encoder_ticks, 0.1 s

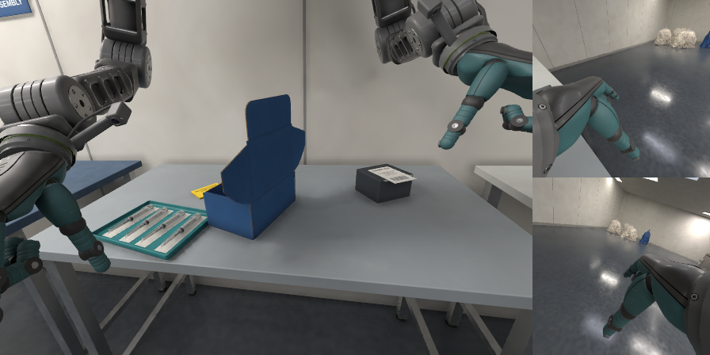R joints -18 14 1 101 21 -28 11, 479 -278 201, 32 24 -92, 94 -18 28, 72, tips 15 -12 123, 16 105 124, 6 43 74, -10 40 67. L joints -20 27 -17 120 -13 -50 86, 451 212 279, 38 -40 -83, -79 -61 -7, 72, tips 15 12 123, 15 -105 124, 6 -44 74, -10 -40 66. Torso joints 654. Base. Camera 677 -108 366, -92 13 -37, 17 98 -6
1845,2203,2058,3199,2288,1732,2172,72,15,-12,123,16,105,124,6,43,74,-10,40,67,1826,2355,1854,3418,1898,1479,3032,72,15,12,123,15,-105,124,6,-44,74,-10,-40,66,654,0,0,2048

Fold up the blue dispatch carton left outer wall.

1844,2203,2058,3200,2289,1733,2172,72,15,-12,123,16,106,124,6,43,75,-10,40,66,1826,2355,1854,3419,1897,1479,3032,71,15,12,123,16,-106,124,6,-43,74,-10,-40,66,654,-1,-4,2072
